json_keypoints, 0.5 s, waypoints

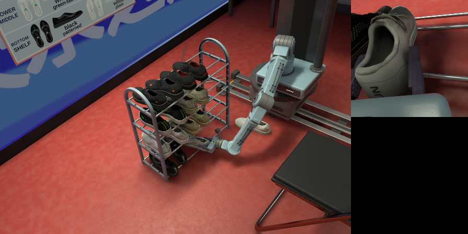R 652 -171 95, 17 -98 -6, -98 -17 1, 58. Base. Camera 1738 741 1593, -51 -54 -67, -66 75 -10
{"arm": {"points": [631.6, -53.2, 103.0, 691.0, -164.3, 95.0, 613.8, -178.0, 95.8]}, "base": [0.0, 0.0, 0.000]}

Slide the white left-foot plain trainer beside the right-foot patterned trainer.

{"arm": {"points": [649.4, -89.4, 102.6, 701.7, -202.8, 94.9, 631.5, -213.0, 96.0]}, "base": [0.0, 0.4, 0.000]}
